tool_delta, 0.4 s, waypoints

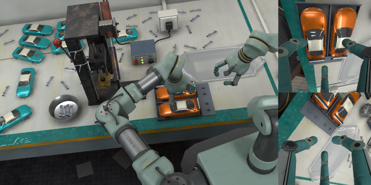R 232 1043 862, -38 91 17, -20 -27 94, 38, tips 0 -27 147, 24 13 147, -23 13 147. L 42 1091 824, 8 98 18, -57 -10 81, 87, tips 0 51 146, 45 -26 146, -45 -26 146. Base. Camera 1192, -9 79 61, 99 11 0

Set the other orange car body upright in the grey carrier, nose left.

R500500500500500500501t500499500i500500500m500500500 L582463446490478501499t500501500i500500500m500500500 B500500500
